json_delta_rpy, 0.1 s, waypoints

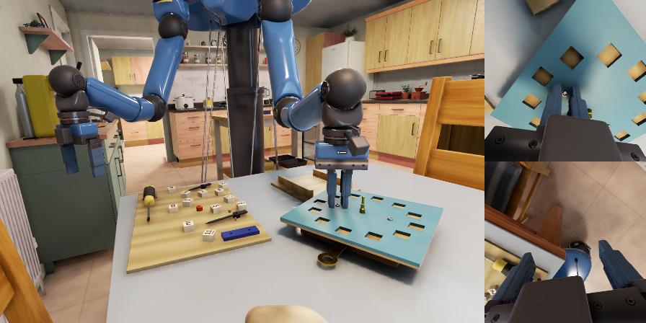R 590 -148 103, 0 0 -100, 0 -100 0, 94. L 473 468 52, 0 0 -100, -21 98 0, 14. Base. Camera 1005 506 267, -88 -42 -24, -42 91 -5

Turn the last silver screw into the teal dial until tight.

{"right": {"position": {"x": -0.6, "y": 0.1, "z": 0.3}, "rotation": {"roll": 0.2, "pitch": -0.4, "yaw": 0.0}}, "left": {"position": {"x": 0.1, "y": 0.2, "z": 0.0}, "rotation": {"roll": 0.0, "pitch": 0.0, "yaw": 7.6}}, "base": {"forward": -0.1, "left": 0.0, "turn_left": 0.0}}
